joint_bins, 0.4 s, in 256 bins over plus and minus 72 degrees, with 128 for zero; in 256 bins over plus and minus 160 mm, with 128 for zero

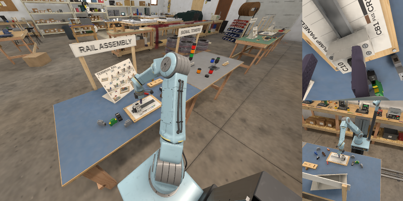R joints 50 37 42 106 -49 58 -83, 520 -172 967, -1 -1 -100, -97 24 0, 53. Torso joints 529. Base. Camera 5 132 1523, 58 -46 -67, -62 -78 0

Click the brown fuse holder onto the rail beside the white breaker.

129 131 116 116 136 131 153 218 128 128 128 128
